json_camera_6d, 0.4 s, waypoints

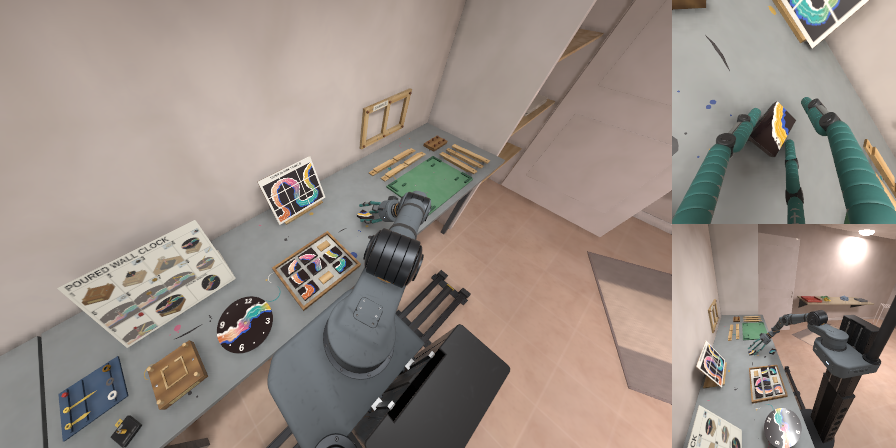R 151 -58 1213, -58 1 82, -48 -81 -33, 73. Base. Head -41 52. Camera 951, 0 -62 -78
{"arm": {"position": [0.151, -0.058, 1.213], "rotation": [-0.661, 0.583, -0.473, -0.479, -0.812, -0.333], "gripper": 0.073}, "base": [0.000, 0.000, 0.000], "head": [-0.714, 0.901]}

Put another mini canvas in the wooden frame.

{"arm": {"position": [0.150, -0.059, 1.213], "rotation": [-0.662, 0.583, -0.471, -0.479, -0.813, -0.333], "gripper": 0.057}, "base": [0.000, 0.000, 0.000], "head": [-0.711, 0.901]}
